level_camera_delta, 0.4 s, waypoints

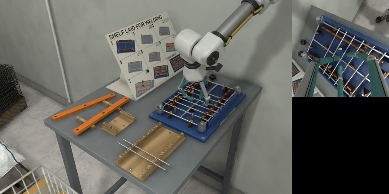R 195 587 882, 23 92 32, -59 39 -71, 33, tips 0 -7 199, 27 16 199, -27 16 200. Base. Camera 640, -2 55 84, 100 3 0

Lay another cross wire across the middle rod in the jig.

R435461421490500508499t500499500i500500500m500500500
